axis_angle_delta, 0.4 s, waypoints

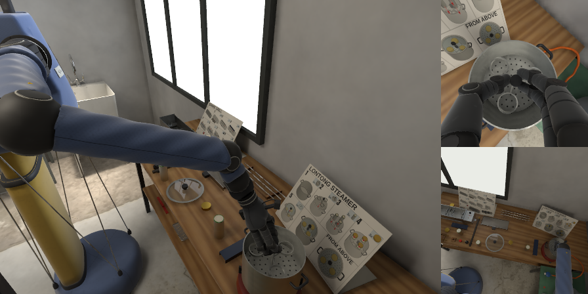R 679 -933 233, 35 -35 -87, -66 -75 4, 11, tips 0 -18 176, 15 14 178, -15 18 178. Base. Camera 296 -1335 916, 38 77 -51, 90 -44 -1

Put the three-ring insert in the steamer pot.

position: -0.1 0.1 -3.9; rotation: 0.03 -0.93 0.36 0.3; gripper: 0.0; thumb: 0.0 2.3 -1.1; index: 0.0 -1.7 -0.8; middle: 0.0 -2.3 -1.0
base: 0.0 0.0 0.0
